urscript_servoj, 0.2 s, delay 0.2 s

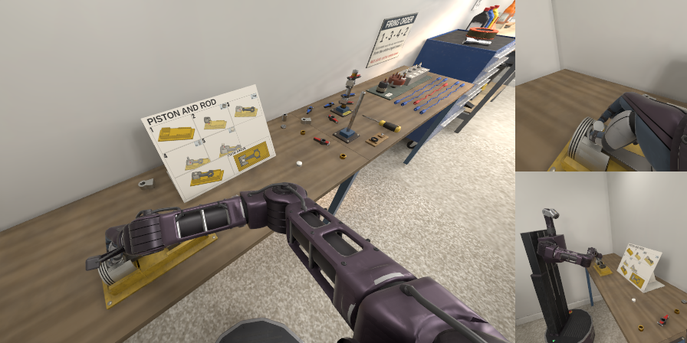R joints 65 -7 -92 96 34 -53 89, 342 310 97, -28 48 -83, 83 55 3, 5, tips 14 28 104, 13 53 105, 6 38 53, -9 36 47, -19 35 43. Torso joints 647. Base. Camera 130 -11 569, 69 -9 -72, -13 -99 0
servoj([1.1349, -0.1183, -1.5971, 1.6678, 0.5942, -0.9284, 1.5581])
rq_move(241)
set_thumb([0.014, 0.028, 0.104])
set_index([0.013, 0.053, 0.105])
set_middle([0.006, 0.038, 0.053])
set_ring([-0.009, 0.036, 0.047])
set_little([-0.019, 0.035, 0.043])
set_torso([0.647])
set_base([0.000, 0.000, 0.0000])

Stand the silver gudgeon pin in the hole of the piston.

servoj([1.1338, -0.1194, -1.5985, 1.6678, 0.5954, -0.9335, 1.5592])
rq_move(236)
set_thumb([0.014, 0.026, 0.104])
set_index([0.013, 0.055, 0.105])
set_middle([0.006, 0.038, 0.052])
set_little([-0.018, 0.035, 0.043])
